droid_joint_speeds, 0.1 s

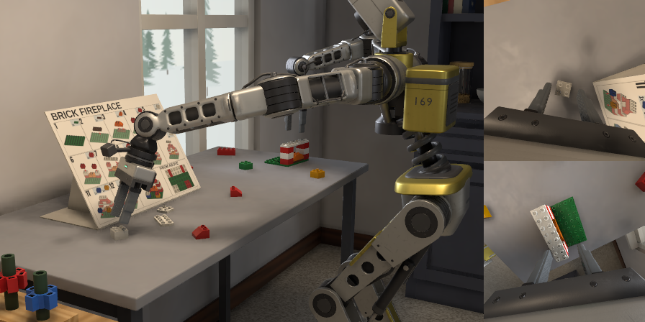R joints 111 50 -117 109 -80 75 -18, 426 -218 114, 1 3 -100, 95 -31 0, 50. L joints 89 75 -105 58 -97 59 45, 445 679 52, 20 31 -93, 84 -54 0, 50. Torso joints 309. Base. Camera -439 1731 479, 47 -86 -22, -88 -48 0

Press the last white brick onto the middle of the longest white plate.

[0.00, 0.40, -0.24, -0.27, -0.03, -0.44, 0.56, 0.55, -0.03, -0.01, -0.01, -0.02, 0.02, -0.04, 0.00, 0.55, 0.012, 0.000, 0.000, 0.00]
